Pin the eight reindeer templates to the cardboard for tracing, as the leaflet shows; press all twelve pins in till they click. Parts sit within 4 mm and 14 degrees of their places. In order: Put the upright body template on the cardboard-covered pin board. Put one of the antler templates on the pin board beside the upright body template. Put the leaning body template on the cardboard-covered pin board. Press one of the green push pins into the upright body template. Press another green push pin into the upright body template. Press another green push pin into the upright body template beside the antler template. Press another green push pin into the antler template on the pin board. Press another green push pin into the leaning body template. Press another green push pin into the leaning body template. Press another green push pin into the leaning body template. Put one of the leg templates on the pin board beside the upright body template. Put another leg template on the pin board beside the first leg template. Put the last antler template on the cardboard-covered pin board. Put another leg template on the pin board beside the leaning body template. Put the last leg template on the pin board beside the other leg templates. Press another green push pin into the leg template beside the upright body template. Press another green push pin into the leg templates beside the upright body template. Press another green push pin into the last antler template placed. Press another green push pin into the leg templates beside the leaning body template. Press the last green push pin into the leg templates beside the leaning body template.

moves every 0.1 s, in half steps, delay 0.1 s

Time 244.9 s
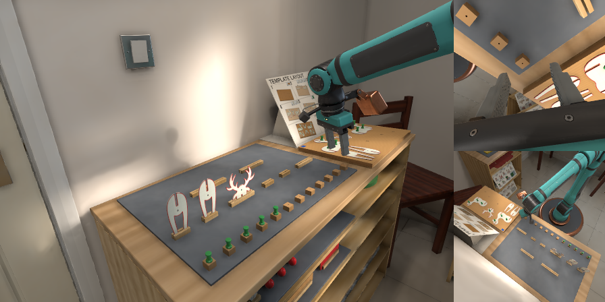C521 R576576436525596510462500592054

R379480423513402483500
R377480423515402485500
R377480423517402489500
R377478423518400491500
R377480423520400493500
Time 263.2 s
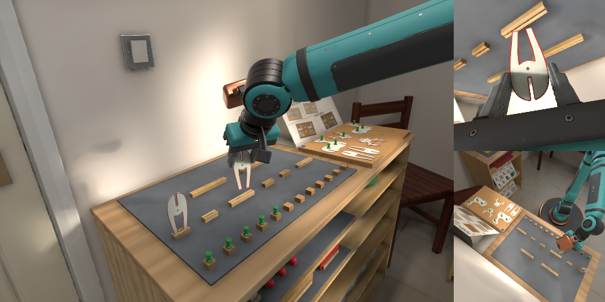C521 R508564403484583553404499472048

R623498591488560497500
R621498591488560497500
R621500591488560499500
R621500591488560499500
R623500591488560501500
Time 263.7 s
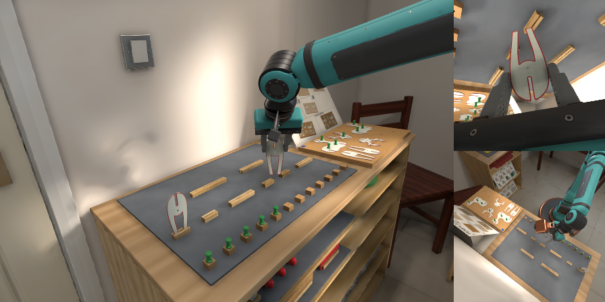C521 R532565422505588547401499513048

R621498591488560503500
R621500591488560503500
R621500591490560505500
R619500591490560505500
R619500589490560505500
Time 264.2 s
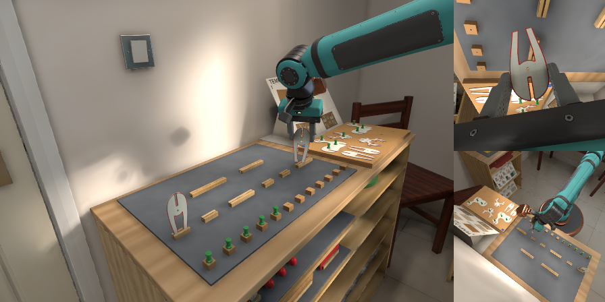C521 R556565440520592534415499552048

R619498589490560507500
R619500589490558507500
R619500589492558508500
R617500589492558508500
R617500587494558508500
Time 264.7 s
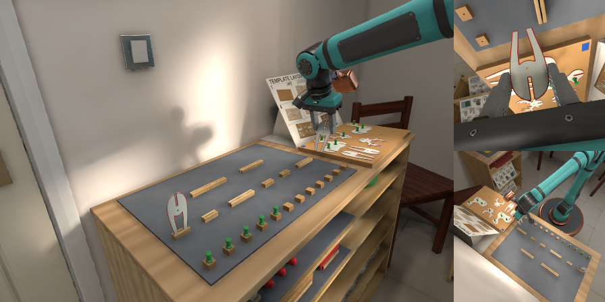C521 R580565458525595518443500582048

R617500587495558510500
R617500587497558510500
R617500587497558510500
R617500587499558510500
R617500587499556510500
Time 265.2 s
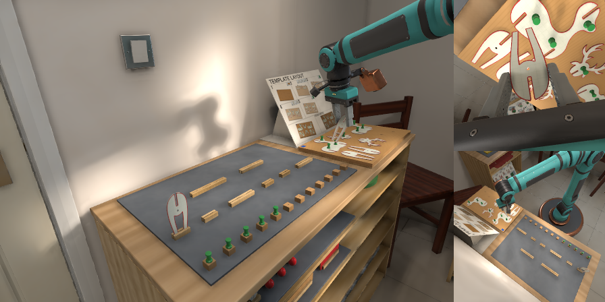C521 R600565474522597506476500597048

R617500587501556512500
R617500587501556512500
R615500587503558512500
R615498585503558512500
R615498585505558510500
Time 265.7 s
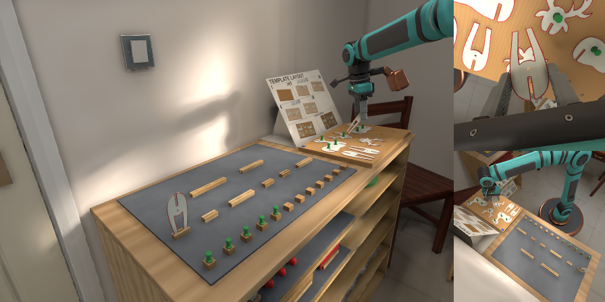C521 R624566493514599498516500599048

R615498585505556512500
R615500585507558510500
R615500587507558510500
R609508582507554510500
R600520568506548508500
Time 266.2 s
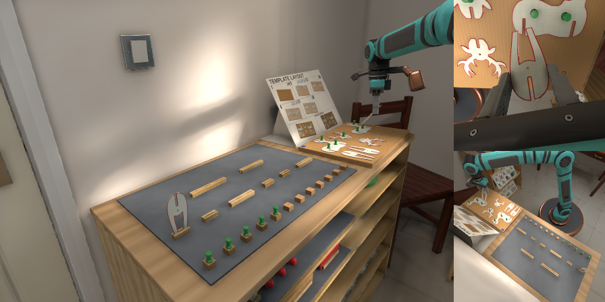C521 R650566513504600497558500582048

R581538543506536506500
R559548511
R541552484
R536548466
R536546462
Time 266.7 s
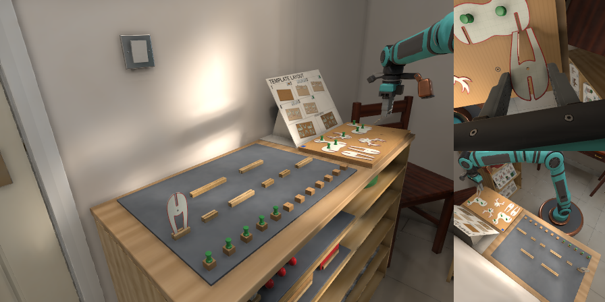C521 R664575518500600500572500569048

R534548462
R528552466
R521554475
R513546483
hold
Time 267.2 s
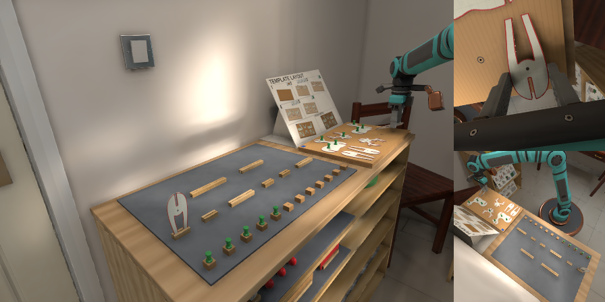C521 R670585512500600500572500569049

hold
R500500496
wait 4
R498498496
hold
hold
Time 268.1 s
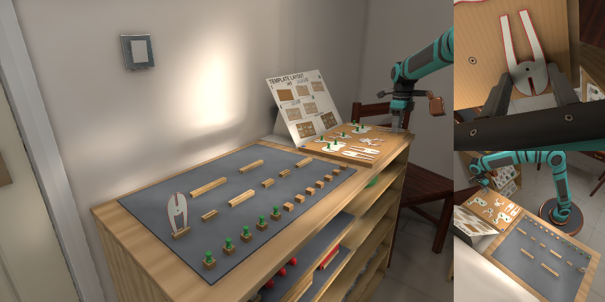C521 R671588511500600500572500569048

R498496496
hold
hold
R500498498
R500502498
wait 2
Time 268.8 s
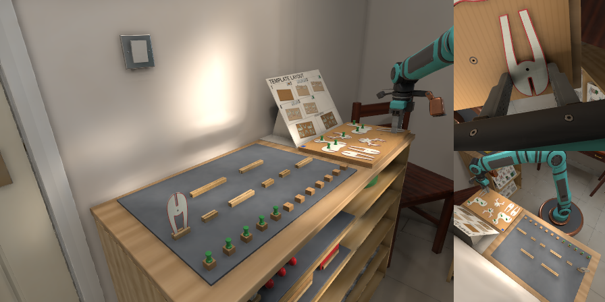C521 R670589511500600500572500569048

R498498498
hold
hold
R500498498500500500515
hold
hold
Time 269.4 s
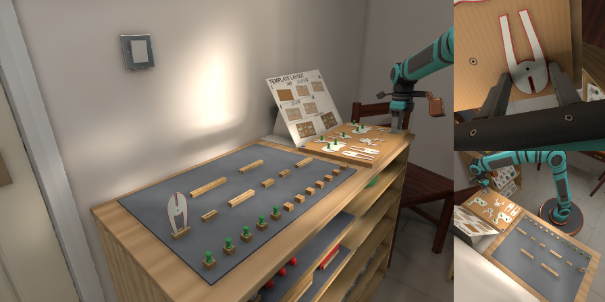C521 R670589511500600500572500569063

R500496498
R496484494500498500500
R487462489500496500500
R464452472498484498500
R431456446496470494500
R401470424494456492500
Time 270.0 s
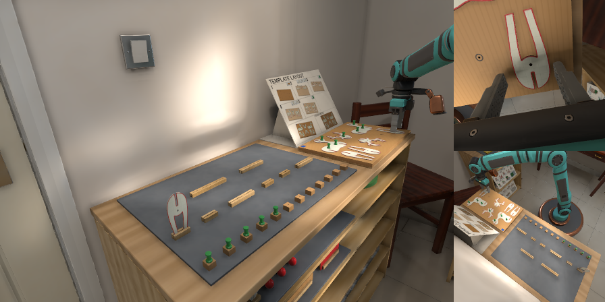C521 R669585510500600500571500571063

R385480411493448490500
R380484407493446490500
R380486407493446488500
R380486407495446488500
R381484409495446488500
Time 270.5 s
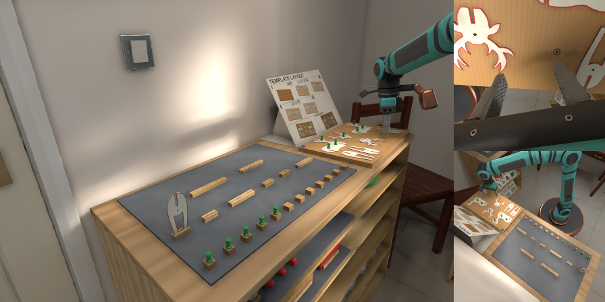C521 R645581492509600496540500592063

R380484407497446490500
R381484409497446490500
R381486409499446490500
R381484409499446488500
R381484409499446488500
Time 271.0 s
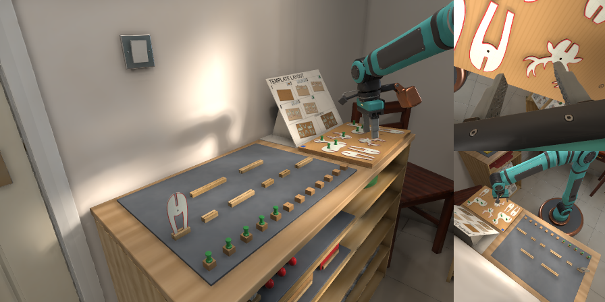C521 R621578474518598500502500600063

R380484407501448490500
R382486407501448490500
R382486407503446490500
R383486409503446490500
R381486409506446492500
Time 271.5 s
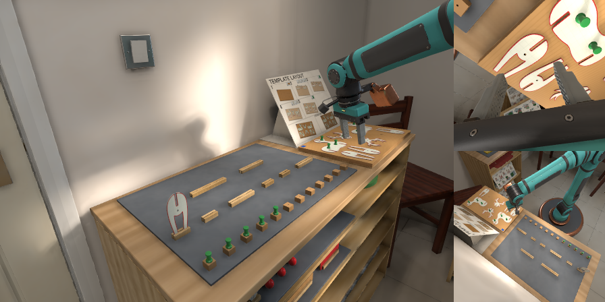C521 R597576455525596509465500594063

R381486409506446492500
R381486409506446492500
R381486409506446492500
R381486409508446494500
R381486409508446494500
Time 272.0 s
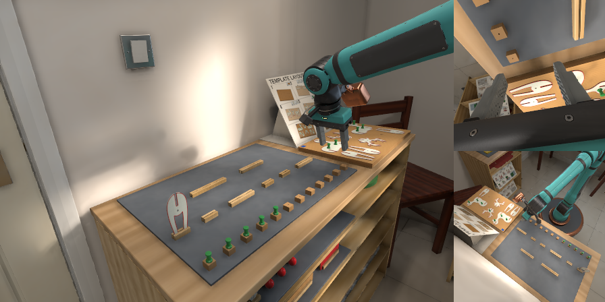C521 R573573437526594523433501574063

R380486407510446495500
R379486409510446495500
R378486407510446495500
R378486407510446497500
R378486407510444497500
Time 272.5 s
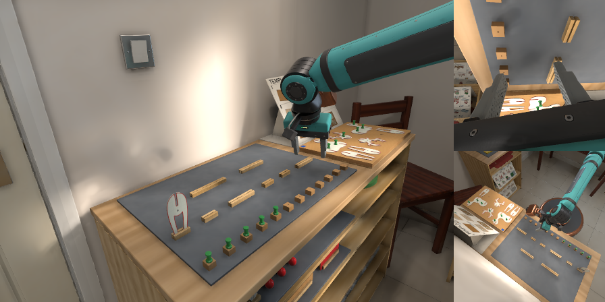C521 R549571419519590538410501544063

R376486407510444499500
R376486407510444499500
R376486407510444501500
R376484407510444501500
R376484407510444503500
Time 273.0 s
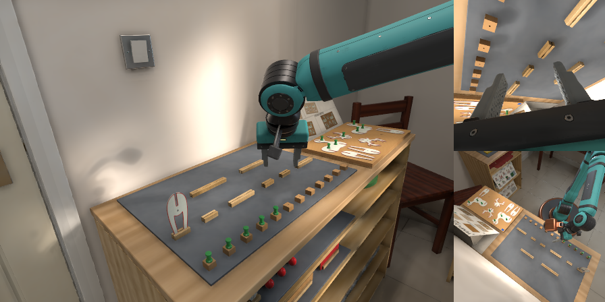C521 R524568400504587550400501506063

R376484407512444503500
R376486407510444505500
R376486405510444505500
R376486405510444505500
R376486407510444507500
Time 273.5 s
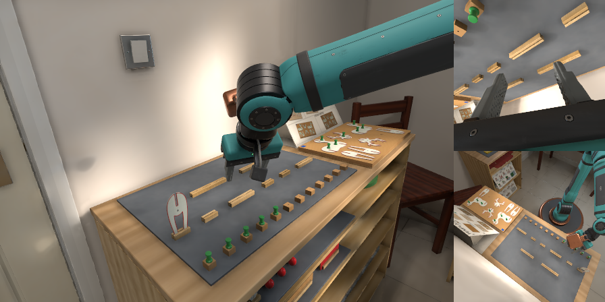C521 R499566381482582554405501468063

R377486409508444508500
R377490413509446510500
R390504434506454508500
R412524469504468508500
R442532497
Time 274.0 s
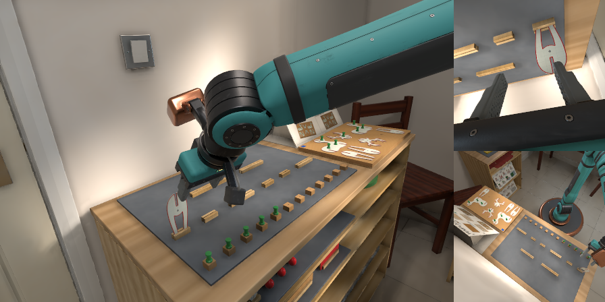C521 R475565364460577549423501436063

R471524510
hold
R500500502
hold
hold
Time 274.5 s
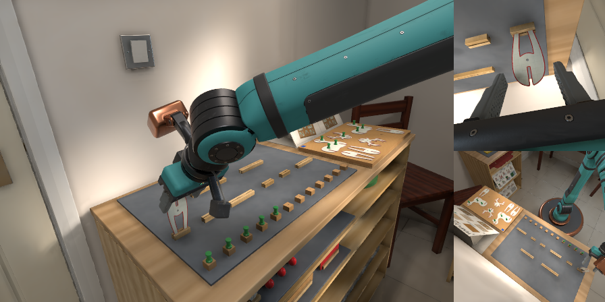C521 R470569365457577547426500432063

hold
hold
R504498500
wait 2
R496508508
R491518515
R485530521
R485530521
R491522515
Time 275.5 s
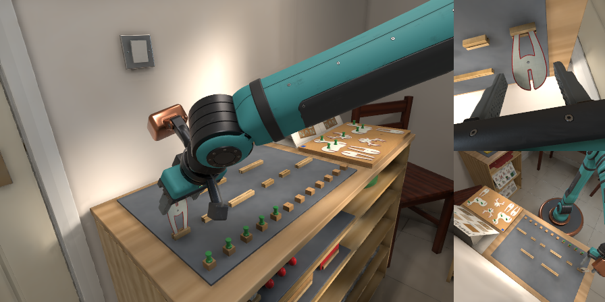C521 R468571367457577547426500432063

hold
hold
hold
R502496500500500500481
hold
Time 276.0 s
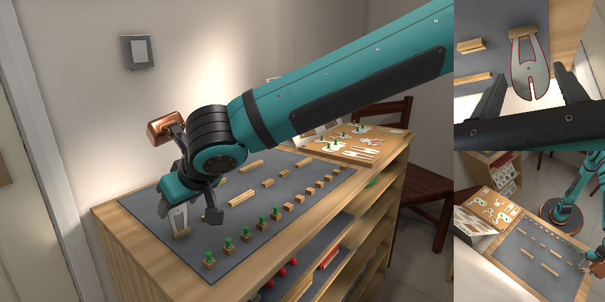C521 R467575369457577547426500433053

hold
hold
R502494500
R502478498500500500495
R504456500
R516440507
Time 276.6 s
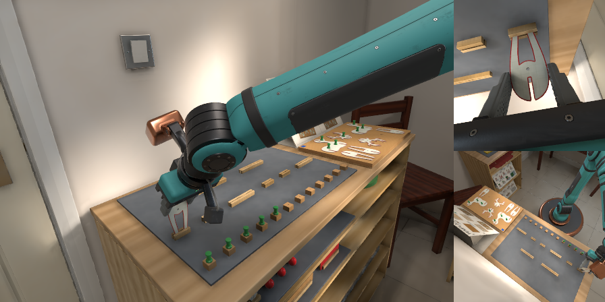C521 R467572369457577547426500433048

R533436520498500498500
R565454542496500496500
R594476561492500494500
R616494573492500492500
R625500579492500492500
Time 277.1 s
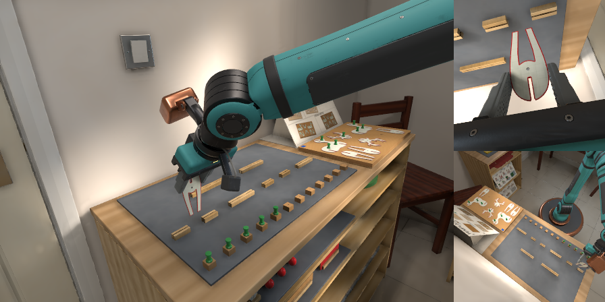C521 R479565377459580544426499432048

R625502579491500490500
R625502579491502490500
R627502579491502490500
R627502581491502490500
R627500581491500490500
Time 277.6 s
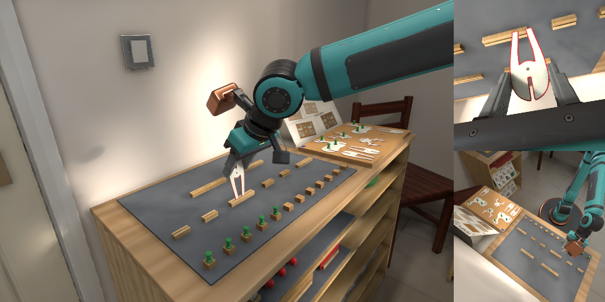C521 R502565392463584540426499432048

R625502581491500490500
R625502581491500490500
R625502581491500490500
R625502581491500490500
R625502581491500490500
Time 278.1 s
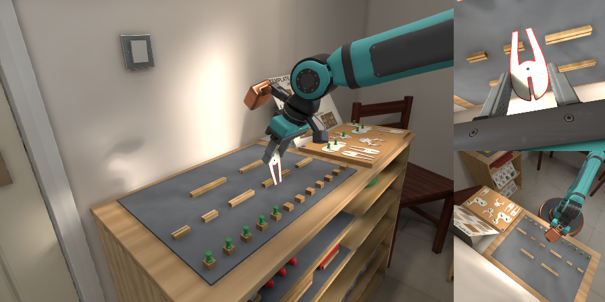C521 R527566409468589533427499432048

R625502581491500490500
R625502581491500488500
R625502581493500488500
R625502581493500488500
R627504581491500490500
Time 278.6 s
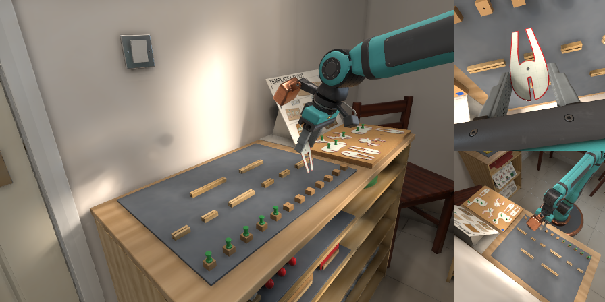C521 R554567427474593527427499432048

R627504581491500490500
R625504581491500490500
R625502583491500488500
R625502583491500488500
R625504583491500488500
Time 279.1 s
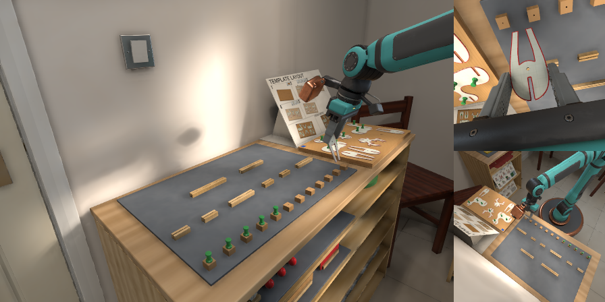C521 R579568443479595521427499431048

R627504581491500488500
R625504581491500488500
R625502581491500488500
R625502583491500488500
R625502583491500488500
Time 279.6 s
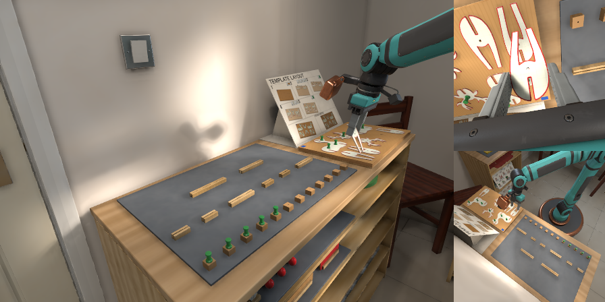C521 R604569460485598515427499431048

R625504581491500488500
R625504581489500489500
R625504581491500488500
R625502583491500490500
R625502583491500488500
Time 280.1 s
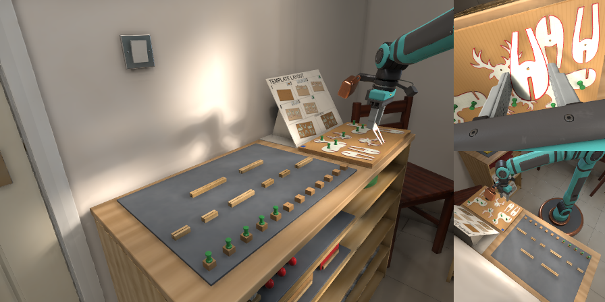C521 R629570476491599509428499431048

R625502581491500488500
R623504581491500488500
R623504581491500488500
R615506580491500490500
R580518571494500492500
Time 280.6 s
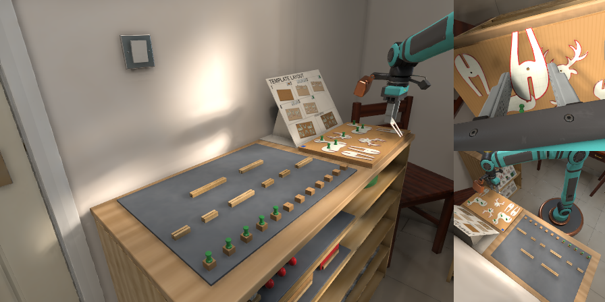C521 R654571493498600502428500431048

R534532562496500494500
R493540550
R470542544
R466544538
R468548532
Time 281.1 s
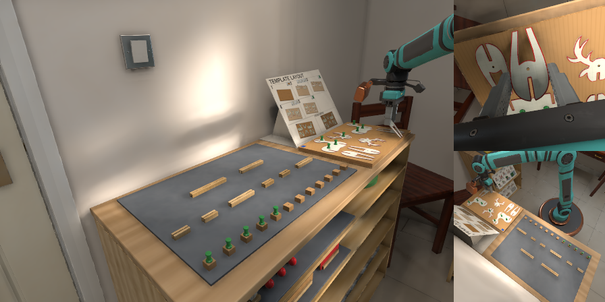C521 R656577503500600500428500431049

R473554526
R481552517
R488538509
hold
hold
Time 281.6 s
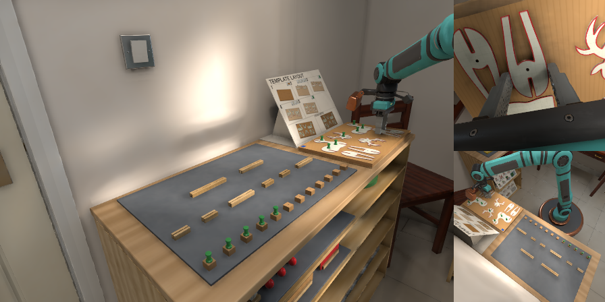C521 R652588508500600500428500431049

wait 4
R498496496
hold
hold
R498500496
R498504496
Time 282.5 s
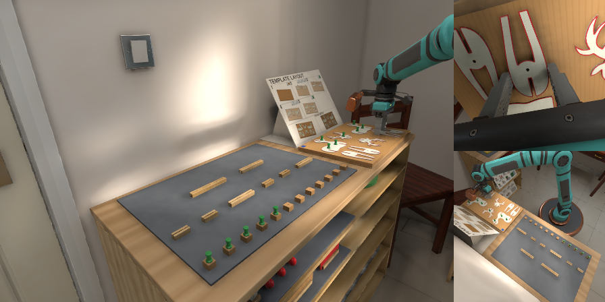C521 R652588508500600500428500431048

R498506496
hold
hold
hold
hold
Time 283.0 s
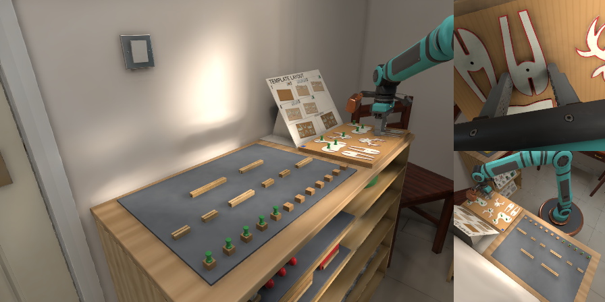C521 R651589508500600500428500431048

R500496498500500500510
R500496498500500500506
hold
hold
R496486494500502500500
R489464489500504500500
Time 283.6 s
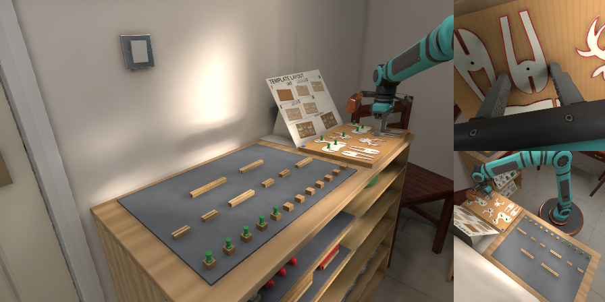C521 R651589508500600500428500431054

R468454468500510500500
R438462437500520500500
R411478411500528500500
R396490396500532500500
R394492392500534500500
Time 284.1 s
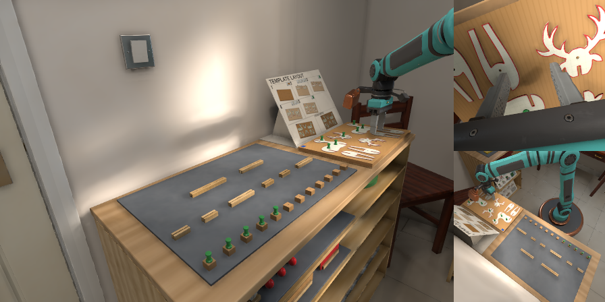C521 R639583496500600500419500441054

R394494392500534500500
R394494392500536500500
R394494392500536502500
R394494392500536502500
R394494392500534502500
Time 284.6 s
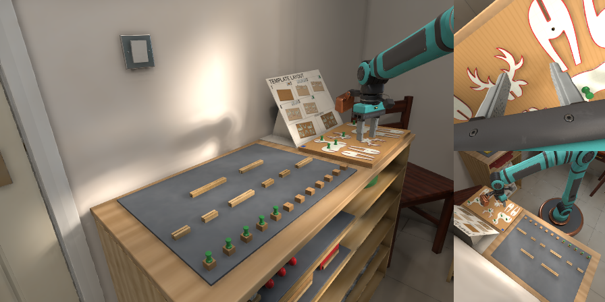C521 R618582474500600500407500463054

R392494392500534500500
R392494392500534500500
R392492392500534500500
R392492392500534502500
R394494392500534502500
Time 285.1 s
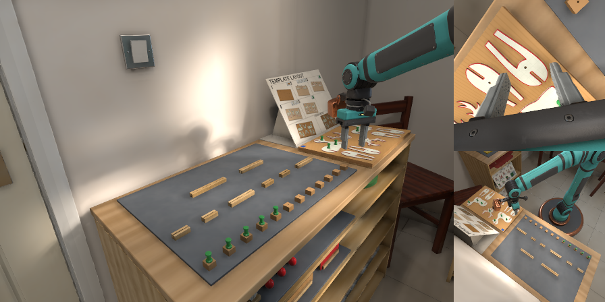C521 R596581453501600500401501487054

R394494392500536502500
R394494392498536502500
R392494392498534502500
R392494392498534502500
R392494392500534500500
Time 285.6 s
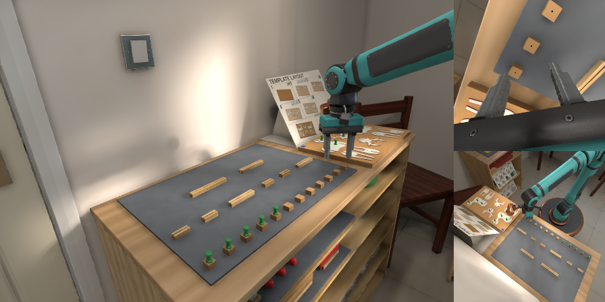C521 R575581431500600500401500511054

R394494392500534500500
R394494392500534500500
R394494394498534502500
R394494392498536502500
R394494394498536502500
